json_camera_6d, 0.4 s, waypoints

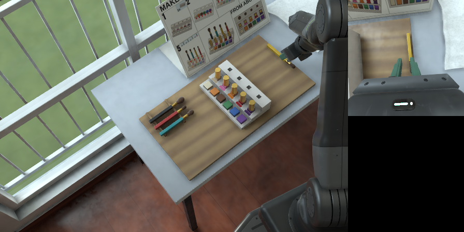R 404 -222 1418, -19 11 98, 80 -55 22, 22. Base. Camera 1251, -10 -47 -88
{"arm": {"position": [0.404, -0.222, 1.418], "rotation": [-0.564, -0.826, -0.014, 0.805, -0.553, 0.216], "gripper": 0.022}, "base": [0.000, 0.000, 0.000]}

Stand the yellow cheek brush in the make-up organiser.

{"arm": {"position": [0.408, -0.231, 1.451], "rotation": [-0.573, -0.818, -0.051, 0.793, -0.569, 0.216], "gripper": 0.022}, "base": [0.000, 0.000, 0.000]}
